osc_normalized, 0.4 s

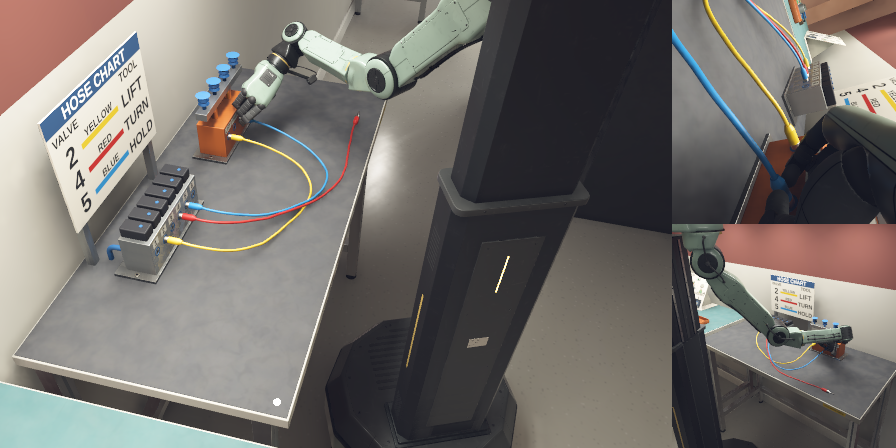R 486 468 57, 11 57 -81, -91 38 14, 2, tips 28 40 128, 25 68 130, 8 54 76, -14 51 67. Base. Camera -890 510 976, 71 -16 -69, -18 -98 5

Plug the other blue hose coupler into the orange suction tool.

[-0.004, -0.011, 0.000, 0.000, 0.000, 0.000, 1.00, 0.000, 0.000, 0.000, 0.000, 0.000, 0.000, 0.000, 0.000, 0.000, 0.000, 0.000, 0.000, 0.000, 0.000, 0.000]
